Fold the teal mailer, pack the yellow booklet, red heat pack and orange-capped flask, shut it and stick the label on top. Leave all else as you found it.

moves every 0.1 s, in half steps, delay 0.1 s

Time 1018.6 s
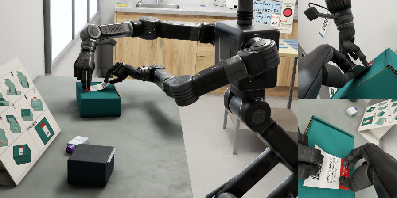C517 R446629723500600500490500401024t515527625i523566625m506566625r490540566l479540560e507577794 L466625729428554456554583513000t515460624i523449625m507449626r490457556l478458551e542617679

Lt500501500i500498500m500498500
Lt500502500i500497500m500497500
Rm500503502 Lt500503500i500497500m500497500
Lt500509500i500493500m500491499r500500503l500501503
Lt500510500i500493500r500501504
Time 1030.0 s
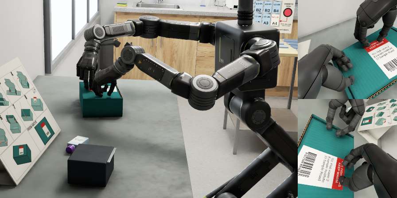C517 R448629724496600500488500401024t516527624i524566625m507566625r490540566l479539560e507577800 L466628697499593537600500502016t515469624i523438625m506438625r490460566l478461560e554606639

R501476506500500497500t496482500i500515501m500513501 L503478500t500514500i500486500m501480500
R507454515499500494500t499479499i500520500m500516500 L514464490498504499500t500516500i500484500m500476499
R517444532502500494500t502485500i500515500m500515500 L534458480498506496500t500517500i500483500m500483499
R530450561501500496500t503493501e511472564 L558466463497510493500t500513500m500492500
R541466588e518476596 L580480449494512491500e544486445
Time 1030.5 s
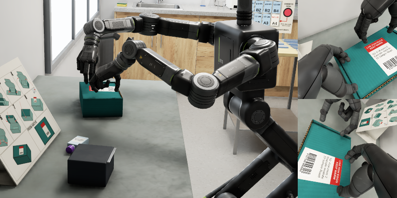C517 R450620730500600501488501401070t514504624i524589625m507588625r490540566l479539560e508573806 L471622694503593536600498499066t515493624i523413625m507410625r490460566l478461560e556603635

R545478606e528484613 L592492440494514488500i500498500e556488439
R547480607500502497500t501501500e534490608 L595494440494516488500
R552484603502506494500 L593496439495516487500
R558488598504512491500 L594494437495516487500
R567496592506518487500 L596496438493516485500
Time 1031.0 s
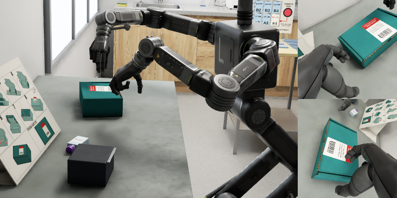C517 R462616755502600501484502401070t515504625i524590625m507590625r490540566l479539560e517570833 L494620679515594530598488487070t515496624i523411625m507410625r490460566l478461560e572600620

R572498585509524484500 L596494438493516485500
R579502579510530480500e554490576 L596494438495516487500
R584504575512534477500e559490569 L594494437495516487500e548488478
R591508572511538474500e561496566 L595496435495516487500e576480466
R591510572513540472500e564504562 L594496437495516487500
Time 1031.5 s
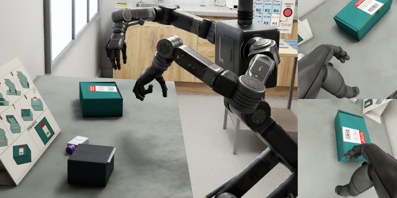C517 R479616773517598506463512408070t515504625i524590625m507590625r490540566l479539560e528568849 L515619665528593523595478477070t515496624i523411625m507410625r490460566l478461560e586598613

R589508571513540472500 L595494435494514488500
R588510570514540473500 L593494441494514488500
R574508558511532478500 L576496451495512489500
R555506544509524484500 L554496465497510490500
R528502523504512491500 L528498481
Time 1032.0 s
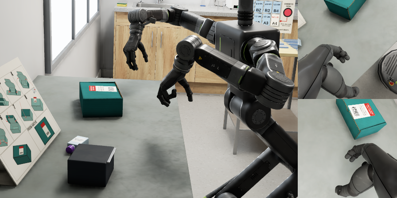C517 R500619789538592506441530425070t515504625i524590625m507590625r490540566l479539560e544571863 L536618652538591515589468468070t515496624i523411625m507410625r490460566l478461560e605592606

R509500509
R500500500501500498500
hold
R500498500 L500498500
hold
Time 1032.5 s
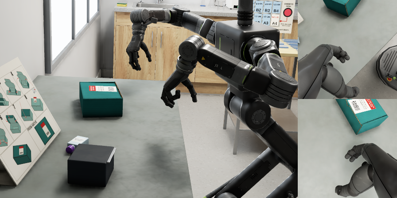C517 R502619790541591506439533428070t515504625i524590625m507590625r490540566l479539560e547573865 L538618650540591514588467466070t515496624i523411625m507410625r490460566l478461560e608591606

hold
hold
hold
hold
hold
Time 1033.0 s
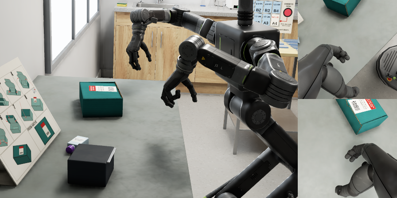C517 R502619790541591506439533428070t515504625i524590625m507590625r490540566l479539560e547572865 L538618650540591514588467466070t515496624i523411625m507410625r490460566l478461560e608591606

hold
hold
hold
hold
hold
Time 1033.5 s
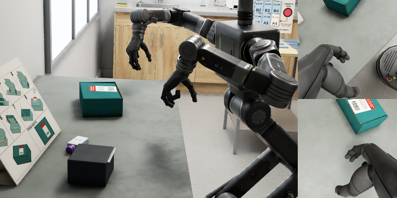C517 R502619790541591506439533428070t515504625i524590625m507590625r490540566l479539560e547572865 L538618650540591514588467466070t515496624i523411625m507410625r490460566l478461560e608591606

done
